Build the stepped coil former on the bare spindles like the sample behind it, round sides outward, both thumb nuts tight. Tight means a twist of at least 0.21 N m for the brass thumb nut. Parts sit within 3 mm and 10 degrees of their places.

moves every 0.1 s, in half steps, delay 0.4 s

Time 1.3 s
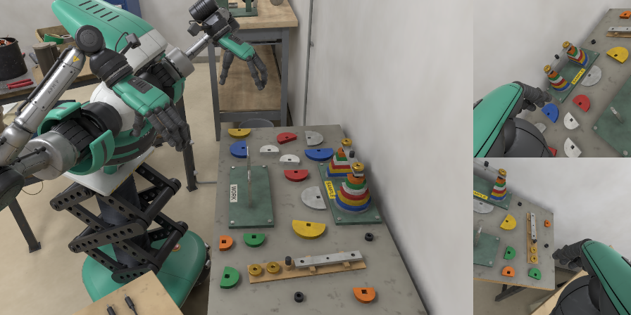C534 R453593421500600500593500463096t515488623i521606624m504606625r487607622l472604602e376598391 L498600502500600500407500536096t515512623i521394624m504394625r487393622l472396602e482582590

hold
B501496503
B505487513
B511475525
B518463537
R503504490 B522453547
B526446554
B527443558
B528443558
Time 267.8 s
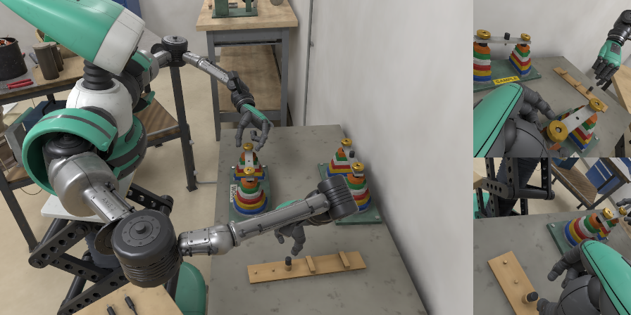C534 R519650395500600500442500581015t515526624i515568625m506543574r490540566l479539559e458606354 L501639481470553421406499535026t515482624i515425626m506457574r490460566l478461560e437602588

L498500498t500495500i500506500
L498502498500502500500i500506500
L500502498500504500500t500495500i500507500
L500500500500504500500t500496500i500507500
L500498500500504500500t500496500i500507500
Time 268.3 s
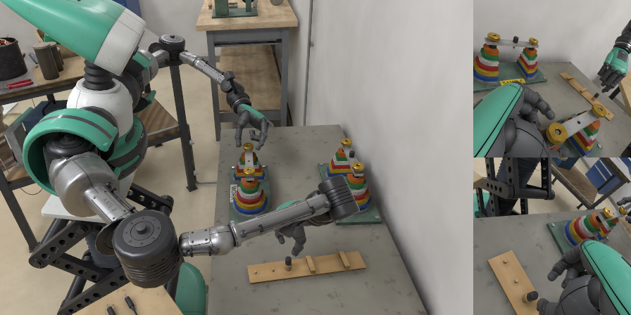C534 R519650395500600500442500581015t515526624i515568625m506543574r490540566l479539559e458606354 L501638481474553419405500531026t515482624i515425626m506457574r490460566l478461560e434602589

L500498500500504500500t500496500
L500500500500506500500t500496500i500502499
L500500500t501490498i502514496l500500499
L500500500500502500500t502473490i505531487m500500497r500500497l501500498
L500498500500502500500t505459480i509543476l501500497
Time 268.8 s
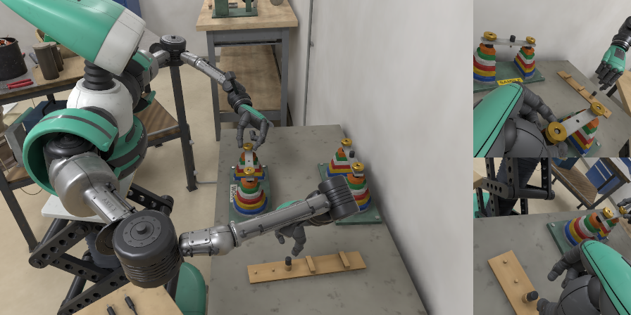C534 R519650395500600500442500581015t515526624i515568625m506543574r490540566l479539559e458606354 L501639480472553420406500533015t515476624i515433626m506457574r490460566l478461560e435602588

L500500500500512500500t505456478i508545473m500500497r500500497
L504498497500528500500i507545473m500500497r500500497l501499497
L506500497500540500500m500500497r500500497e549508477
L507498495500546498500m500500497l501499498
L507498495500546498500m500500497r500500497l500500498
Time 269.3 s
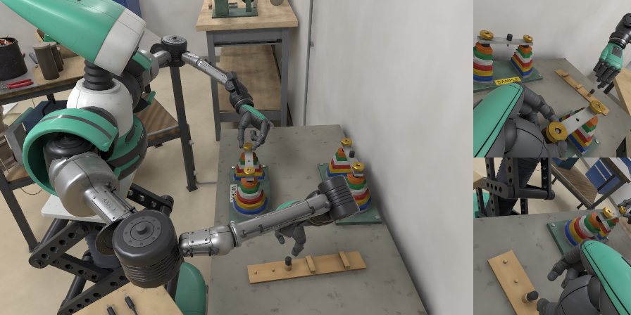C534 R519650395500600500442500581015t515526624i515568625m506543574r490540566l479539559e458606354 L501639480468553421407500537011t515472624i517435626m506457571r490460563l479461557e436602588

L505498495500544500500
L504498497500534500500t506458478m500500497r500499497l500500498
hold
L500498500
Lm500499498r500499499l500499499
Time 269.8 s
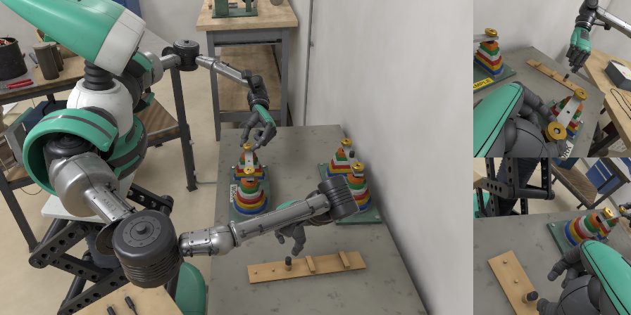C534 R519650395500600500442500581015t515526624i515568625m506543574r490540566l479539559e458606354 L501639480442553438427500568011t515472624i515435626m506457567r490460560l479460554e448605582

hold
hold
L503498495500526500500m500499499r499499499l500499499
L505498493500552500500
L505498489500564500500e580528418
L505498489500562500500e571530413
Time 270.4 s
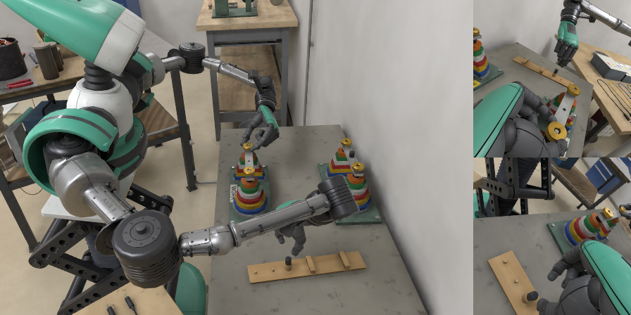C534 R519650395500600500442500581015t515526624i515568625m506543574r490540566l479539559e458606354 L502639480436553444434500575012t516472624i515435625m507456563r490459557l479459552e453606579

L501498494500540500500
L500496498502518500500
L498496500t501456477i509544475r500499499
hold
L498498500500502502500
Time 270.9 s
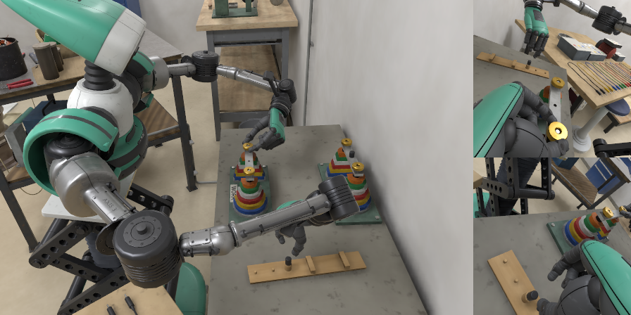C534 R519650395500600500442500581015t515526624i515568625m506543574r490540566l479539559e458606354 L502639479420553472467501595012t518473624i515436625m507455562r490458556l478458551e467611565

hold
L498498498500514500500
L499496494500534500500
L499496492500538500500
L499496496502524500500
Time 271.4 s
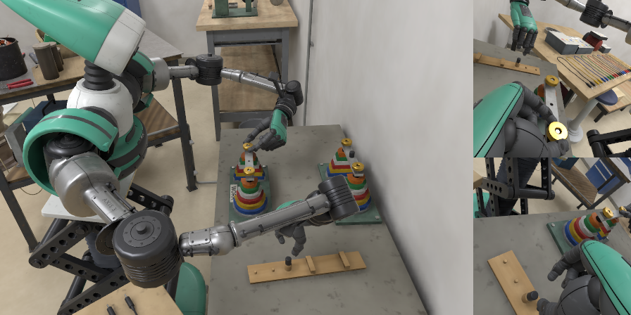C534 R519650395500600500442500581015t515526624i515568625m506543574r490540566l479539559e458606354 L502639479418553478474500597012t518473624i515436625m507455562r490457556l478458551e469612562

L498496498
Lt501457477
hold
L498498498500512500500
L497498496500526500500
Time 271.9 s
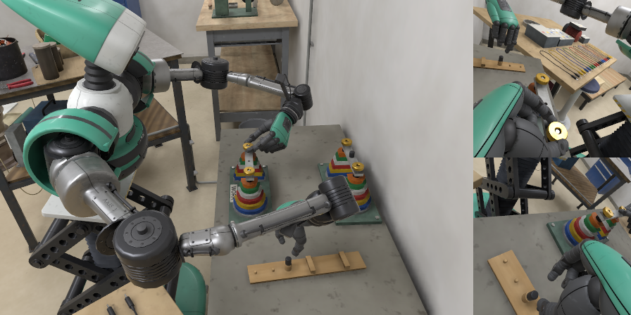C534 R519650395500600500442500581015t515526624i515568625m506543574r490540566l479539559e458606354 L502639479415553493492500600013t518473624i515435625m507455562r490457556l478458551e474612553

L497498494500528500500
L497498496500518500500
hold
Lt500456477i509545474
hold
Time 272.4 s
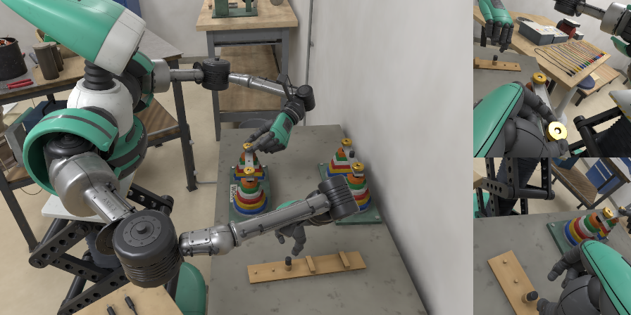C534 R519650395500600500442500581015t515526624i515568625m506543574r490540566l479539559e458606354 L502639479415553497497500600012t517473624i515435625m507455562r490457556l478458551e476612550

hold
L508500497502498500500t501467486i506536483
L508500497500496500500t501488497i502513496
L508500499500494500500t501501500i500499500
L506500501500488500500t500501500
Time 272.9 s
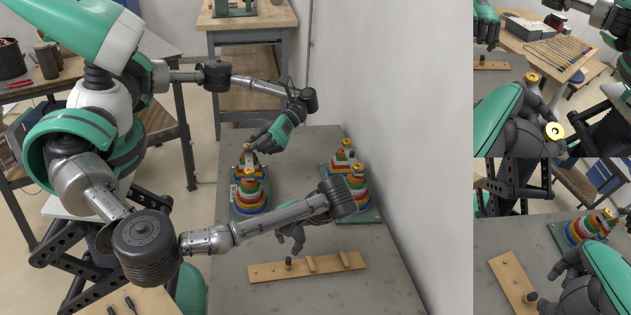C534 R519650395500600500442500581015t515526624i515568625m506543574r490540566l479539559e458606354 L501639479415553506507501600011t515471624i516435625m507455562r490457556l478458551e477612547

L505500503500472500500t500501500i500498500e480496545
L503500508500450500500t500500499i500498500
L500500514500422500500t500504499i500494500m500501502r500501501l500501501
L494500517500402502500t499508499i499491500m500501506r500501502e388494641
L492498515500410502500t499508500i499494500r500500505l501502505e389484616
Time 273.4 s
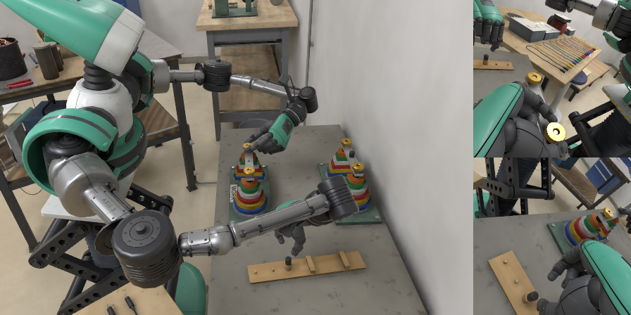C534 R519650395500600500442500581015t515526624i515568625m506543574r490540566l479539559e458606354 L501639479415553504505500600015t516474624i516434625m507455562r490457556l478458551e477612548

L491498511498432500500t499503501i499497500m500500506r500501504l501501504
L495498505498464500500i500499500m500500506r500501507l500500505
Lt500498500l500501504
L502500500500498500500m500501504r500501505l501501504
Lt500499500r500500502
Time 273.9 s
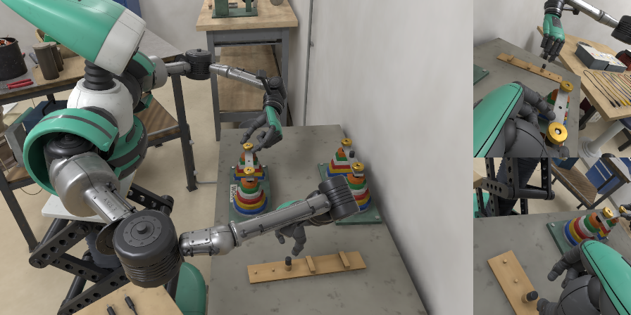C534 R519650395500600500442500581015t515526624i515568625m506543574r490540566l479539559e458606354 L502639480431553451441499581027t515483624i515426625m507456567r490458558l478460552e456610575

Lr500500501
hold
hold
L500500498
L500502498
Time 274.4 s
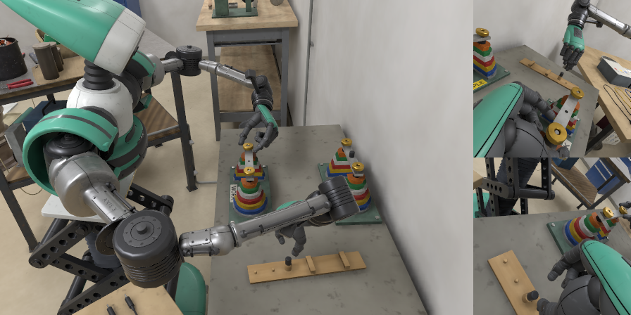C534 R519650395500600500442500581015t515526624i515568625m506543574r490540566l479539559e458606354 L502639480440553439429500570026t515482624i515425625m507457574r490460566l479461559e450609580

hold
hold
hold
L498498502500496500500t500495500i500505500
L498498502500494500500
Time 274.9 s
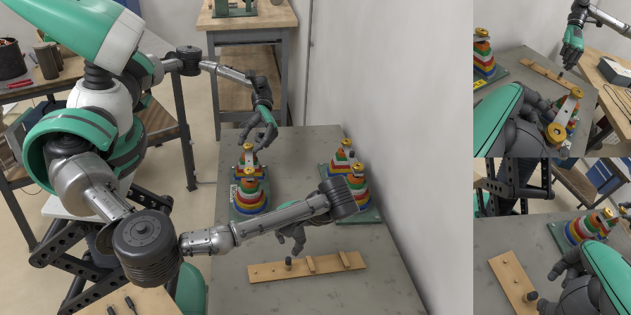C534 R519650395500600500442500581015t515526624i515568625m506543574r490540566l479539559e458606354 L502639480440553440429500571026t515482624i515425625m507457574r490460566l479461559e450609580

Lt500495500i500505500
L500500500500502500500t500496500i500505500
Lt500496500i500505500
L500500500500504500500t500496500i500505500
Lt500495500i500505500
L500498500500504500500t500490497i501510497
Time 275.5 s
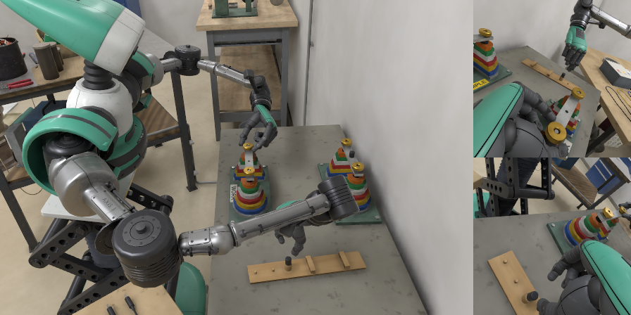C534 R519650395500600500442500581015t515526624i515568625m506543574r490540566l479539559e458606354 L501639480442553438427500569019t515477624i515430625m507457574r490460566l479461559e449609581

Lt503471489i505530488m500500497r500500498l500500498
L500500500500504500500t506455476i509545473r500500497
L502500498500518500500t507451471i511547469m500500497l501500497
L503498495500534500500t507451471i511548468m500500497r500500497l501499497
L505498493500544500500t507452472m500500497r500500497
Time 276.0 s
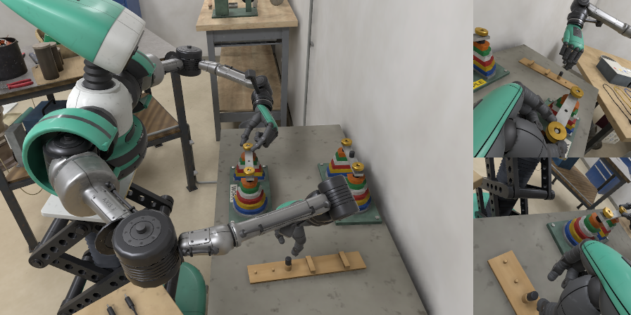C534 R519650395500600500442500581015t515526624i515568625m506543574r490540566l479539559e458606354 L501639480439553440430500571013t515473624i515434626m507457574r490460566l479461559e450610580

L505498493500544500500m500500497l500500498e559502447
L503496495500530500500t505453472i511549470m500500497r500500497l500500498
hold
Li510547472m500500497r500499497l500499498
hold
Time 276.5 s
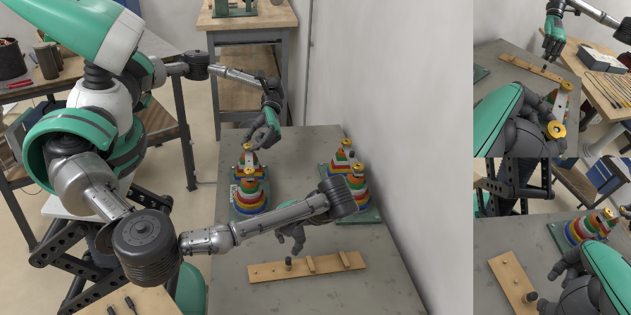C534 R519650395500600500442500581015t515526624i515568625m506543574r490540566l479539559e458606354 L501639480429552453445500584010t517470624i515434624m507457570r490460562l479460555e458612574

Lt503452471m500500497r500499498l500499498
hold
L502494500
L502492500t502452471i510548471m500498499r499499499l500499499
hold
hold
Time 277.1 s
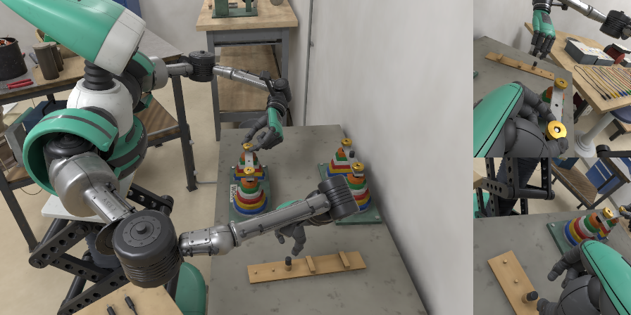C534 R519650395500600500442500581015t515526624i515568625m506543574r490540566l479539559e458606354 L501639480424552462456500590010t518471624i515434623m507457565r490459558l479460553e462611570

hold
L504494497500512500500
L503494495500520500500
L503494495500518500500
hold
hold
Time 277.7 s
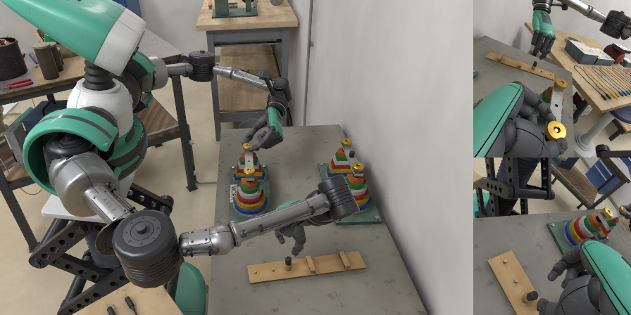C534 R519650395500600500442500581015t515526624i515568625m506543574r490540566l479539559e458606354 L501639480423552463456500590011t517471624i515434623m507455563r490458556l478458551e462611570

L504494497500512498500
L503494495500520498500
L503494495500518500500
L501496496
Lt506455473i510549470r500499499
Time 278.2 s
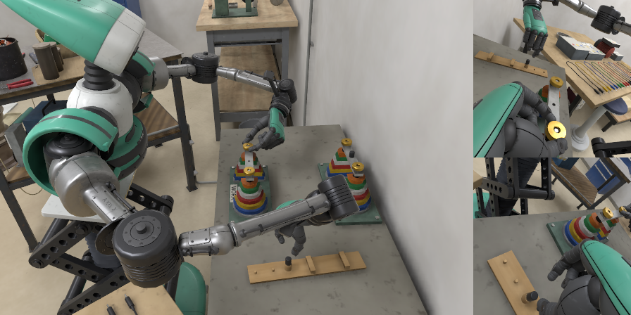C534 R519650395500600500442500581015t515526624i515568625m506543574r490540566l479539559e458606354 L502639480421552469464500593012t517471624i515434623m507455563r490458556l478458551e465612567

hold
R498502498 Lt504464483i508540481r500499500
R499518496 L495496495t501487496i502515496r500500501
R497534496 Lt501500500i500499500
R497542496 Lt501500500r500501500
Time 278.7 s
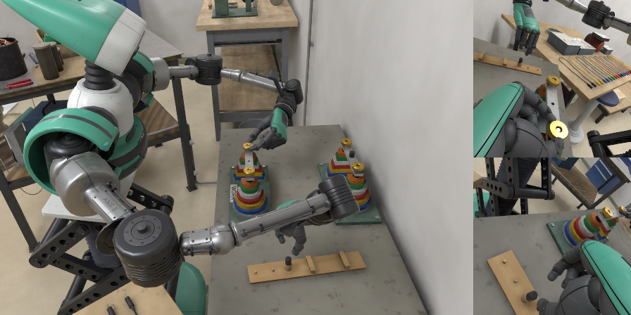C534 R519650396500600500442500581015t515526624i515568625m506543574r490540566l479539559e458606354 L503638480418553477472500596009t513469623i515433624m507455563r490458556l478458551e469612563

R498542498t500503500i500497500 L495496497t501500499i500497499
R498534500t500505500i500495500 L500490500t501500499i500497500
R498526498t500505500i500495500 L506484503t502504500i500493501m500501502r500501501l500501501
R500512498t500504500i500495500 L516478510t502510500i500492501m500501505r500501502
Rt500504500i501495500 L525476519t502509501i500494501m500502507r500501506l500501504
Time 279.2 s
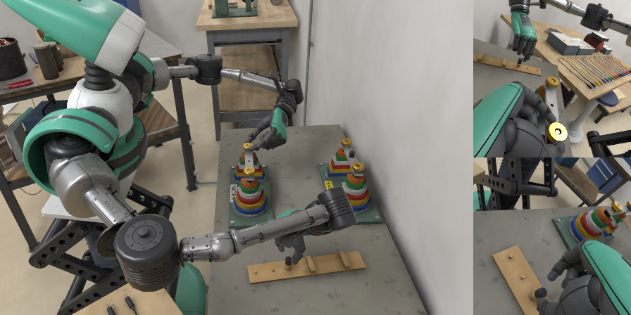C534 R519657395500600500442500581015t515526624i515568625m506543574r490540566l479539559e458608354 L502638480418553477473500596014t512473624i515432624m507455563r490458556l478458551e469612562

Ri501495500 L529476532501498496500t501511501i500491501m499501507r500501505l501501503
Rt500504500i501495500 L526478543503498492500t501510501i500489501m499500506l501501506
Rt500504500i500495500 L520478554504494483500i500492500r500500502e483474527
Rt500503499i500496499 L514476561507490475500i500497500m500500503r500500502l501501504
R498498500t501507498i501492497m500500498r500500498l500500498 L510476569511484466500i500501500r500500502l500500502
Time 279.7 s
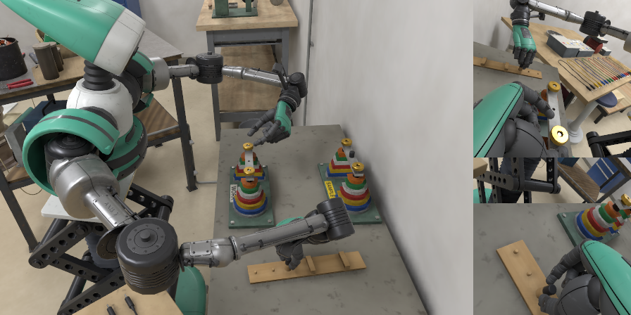C534 R519662395500600500442500581005t515532624i516561626m506543574r490540566l479539559e458610354 L506633482418553477473500596026t515482624i515423625m507457569r490459560l478459553e470610561

R498496500t501512496i502488495m500500497r500500497 L508478574515482460500r500500502
R500488500m500500497l501500497 L507484578518482457500r500500502l500500501
R500480500t501514496i502488496m500500497r500500497 L505490578520482457500r500500502
R500474500m500500497r500500497l501501498 L505496578521480459500
R498468502m500500497l501500498 L505502576521480459500
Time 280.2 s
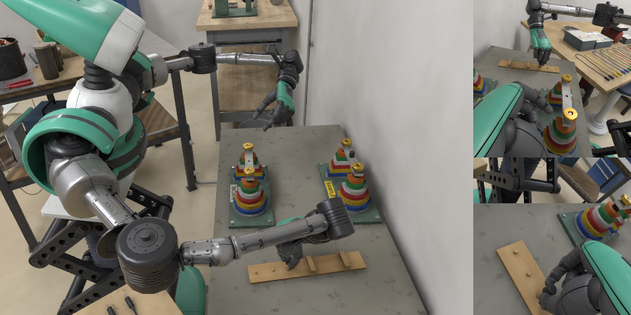C534 R519662395500600500442500581002t515533624i516557625m506543573r490540565l479539558e458610354 L511628498434570474464500593039t515491625i515415625m506457574r490460564l479461559e464604569

R497462508i502487495m500500497r500500497l500500498 L504506574523482460500
R495454519 L504506570523484462500
R489438540m500500497r500500497l500500498 L505504562520484467500
R482424563e511472505 L503504554518486473500
R479414584500498500500m500500497r500501498l500501498 L502504542515490480500
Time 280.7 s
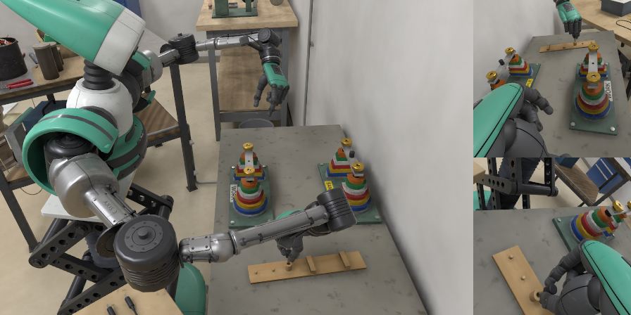C534 R519656395500600500442500581001t515535624i516557626m507544569r490540561l479540555e458608354 L514628519469593482448500585039t515491625i515416625m506457574r490460566l479461560e446600583

R474416592500496500500 L502502532512492484500
R473422599502496502500t502514495i502487495m500501498 L503500522509494489500
R472430603502496502500t502516494i502485494r499501499l500501499 L500500516507496493500
R469446611t503517494i503484494m500501499e533478536
R468462618500498500500r499501499l500501499e534478542
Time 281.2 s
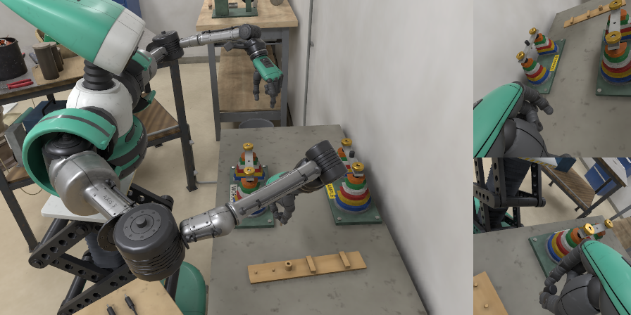C534 R515638410501600500441501581001t515534624i516557625m507544565r491540558l479540552e460603355 L516629533495600496438500579039t515491625i515416625m506457574r490460566l479461560e432598589

R466484622500496500500r500501499e537488549 L500498500
R466500620e538498553
R469518609502498500500e533506550
R474524592502498500500e526508545
R481524567502498500500e519508536
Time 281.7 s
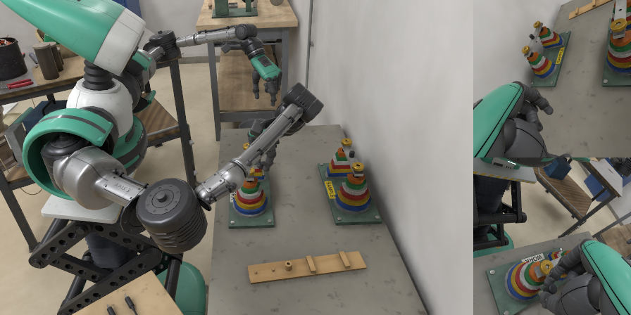C534 R507623438500600500438500579001t515535624i518557626m507545563r490542556l478542551e468598364 L516629536499600500436500577039t515491625i515416625m506457574r490460566l479461560e429598590

R488518542502498500500
R495510519
hold
hold
hold
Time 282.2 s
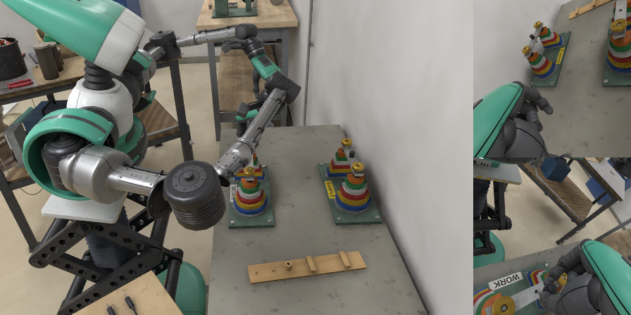C534 R500628462500600500436500577001t515535624i518557626m507545563r490542556l478542551e476598377 L516629537499600500436500577039t515491625i515416625m506457574r490460566l479461560e429598590

Rt504516494r500501500
hold
L500502500
hold
L498502500
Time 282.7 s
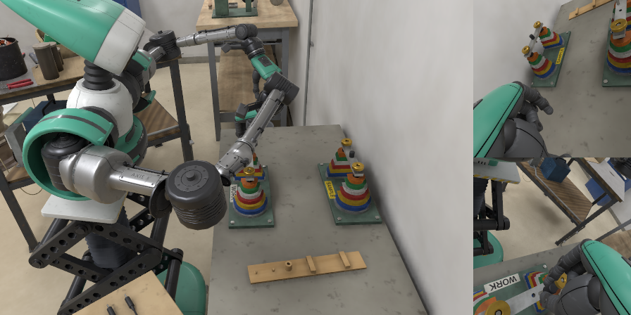C534 R499629463500600500436500577001t515535624i518557626m507545563r490542556l478542551e476599378 L516629536499600500436500577039t515491625i515416625m506457574r490460566l479461560e429598590

hold
hold
hold
R499506494508500501500
R496514488514500500500
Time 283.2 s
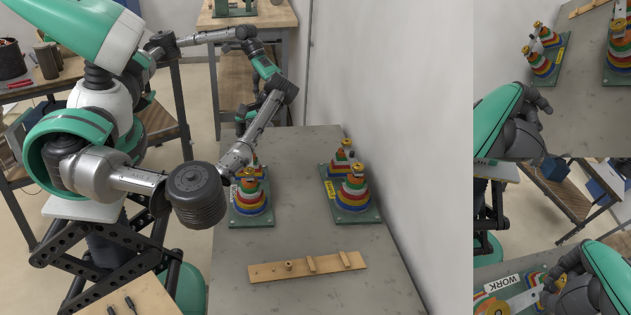C534 R499629463500600500436500577001t516535624i518557626m507545563r490543556l478542551e476599378 L516629536499600500436500577039t515491625i515416625m506457574r490460566l479461560e429598590

R497516490512500500500
R499512496t504516495i500483493
R500510500
R498508502t500512496
R498504500t499511496
R497502496t497496502i499504502m500499511r500497510l501497509
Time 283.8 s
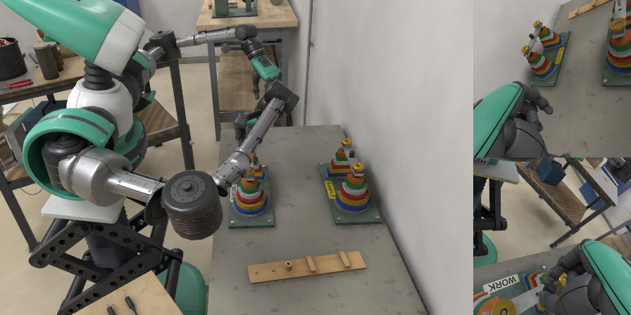C534 R499631462500600507436494577001t516535624i518557626m507545563r490543556l478542551e475602374 L516629536499600500436500577039t515491625i515416625m506457574r490460566l479461560e429598590

R501500496t499499502i500501502
R504500499t499500502
R502500502t499504500i500497500
R501502504t500505499i501496499
Rt501511496i502489496m500500498r500501498l500501498
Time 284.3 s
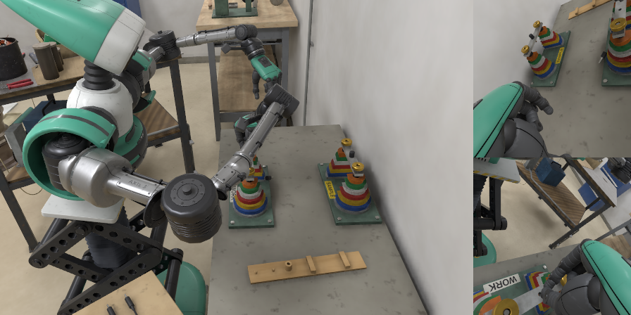C534 R499633462500600508436494577000t516541623i517551624m507545563r490543556l478542551e474603374 L516629537499600500436500577039t515491625i515416625m506457574r490460566l479461560e429598590

Rt501510497m500500497r500500497l501500497
Rt500504498i500495498m500500497r500500497l501500497
Rm500500497r500500497l500500497
Ri500496499m500500497r500500497
Ri501496499m500500497r500501498
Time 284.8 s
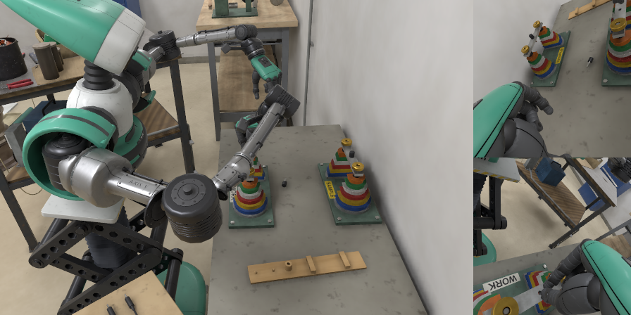C534 R499633462499600508436494577000t515541625i517552626m507544574r490540566l479539559e475603374 L516629536499600500436500577039t515491625i515416625m506457574r490460566l479461560e429598590

Rl500501499
hold
Rt501504499
hold
hold
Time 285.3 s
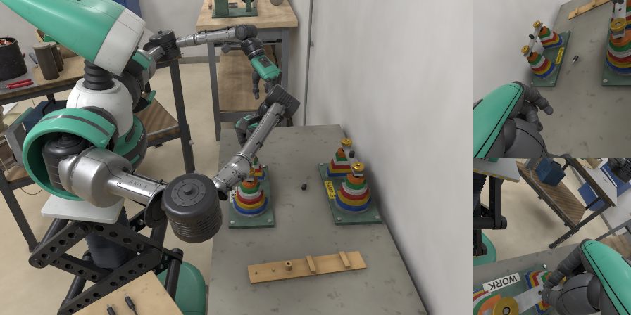C534 R499633462500600508436494577000t515541624i517552626m507544569r490540561l479539555e475603374 L516629536499600500436500577039t515491625i515416625m506457574r490460566l479461560e429598590

hold
Ri500497499
hold
hold
R498480498i501497499
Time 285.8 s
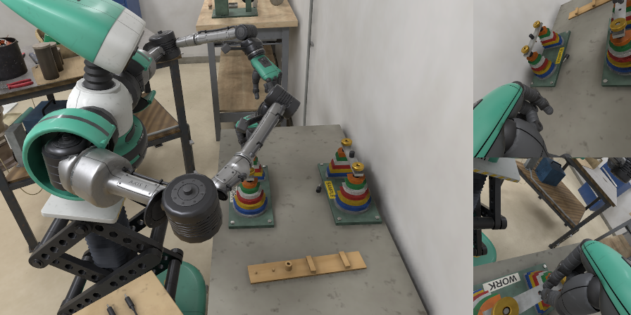C534 R499633462500600508436494577000t515540624i517551626m507544568r490541561l479540555e475603374 L516629536499600500436500577039t515491625i515416625m506457574r490460566l479461560e429598590

R495460495t500503499 L502500498t500498500i500502500
R483450482498502500500t500497499i500504500m500500502r500500501l500500501 L508506483t500493500i500508500
R471456464497508505500t500486500i499515501m500500505r500499503l500500502 L517516461502498498500t499489500i500512500
R458470441492524513500t500479500i498523500m500500506r500498504 L529530431505492495500t499489500i500512500
R445486425485542522500t500481500l500500502e443488421 L538540408509486491500t500490500i500511500
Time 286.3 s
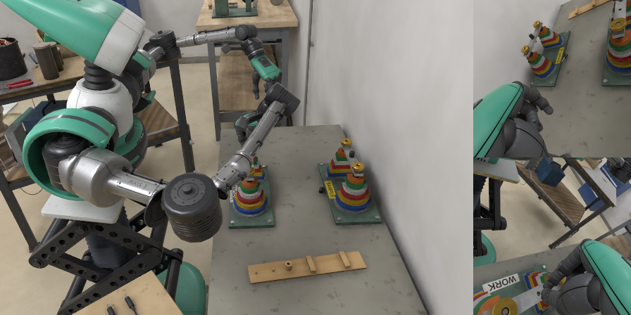C534 R499632462499600508436494577000t515540624i517552626m507544568r490541561l479540555e475603374 L516629536499600500436500577039t515491625i515416625m506457574r490460566l479461560e429598590

R435500412482558529500t500489500r500500502l500500502e418490404 L543548391514478486500t500491500i500506500
R431510407483566535500e400496403 L547548385518474481500t500497500i500505500
R430524405487568540500r500501502l501499502e382506407 L550544380520472481500i500502500
R435538408492566542500e370510419 L552540378520472481500t501496499i501507499m500500499r500500499l500500499
R449554424495558539500t500501500i500499500e379512440 L554538377522470481500t500498500i500501500m500499500r500501500l501500500
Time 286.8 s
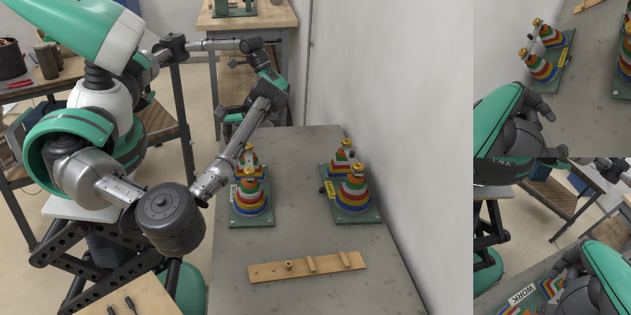C534 R489623448490600501455495589023t515521624i515573626m507544574r490539564l478540557e467599363 L523636522503600505431499572019t515477625i515430626m506457574r490460566l479461560e438600587

R464558444498548533500 L554532377522470483500r500500501
R477552465499534522500 L554532377524470485500m500500501r500500501
R487538480500522514500 L554534379524472487500
R497518490501512508500 L546544395522474487500e556508349
R499506496 L535552418519478489500
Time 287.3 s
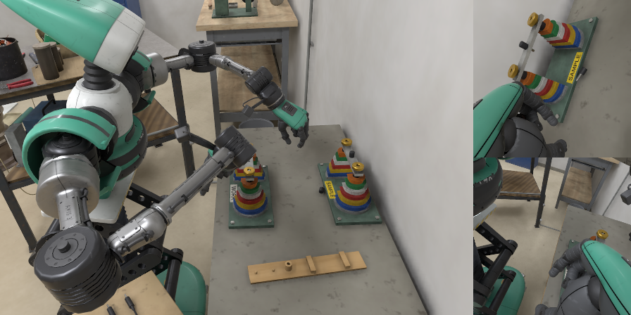C534 R472632427458591506512498599025t515519624i515575626m507544574r490540566l479539559e437600341 L537647491514596525415499553011t515473624i516436625m506456574r490460566l479461559e464602569

L522548453515484492500
R498498502 L509536479509490495500
L503520495
L500508500502498498500
hold
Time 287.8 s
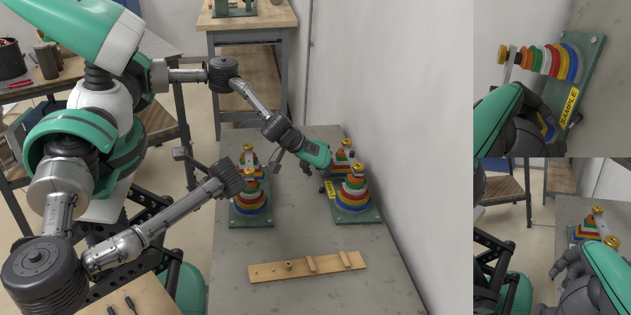C534 R469639423451586514527500596025t515519624i515574626m507544574r490540566l479539559e426601337 L549657468515588544406499533013t515473625i515434626m506457575r490460567l479461560e483605532

hold
L501510504500504500500
L501520506498506500500
L501522506
L498514502
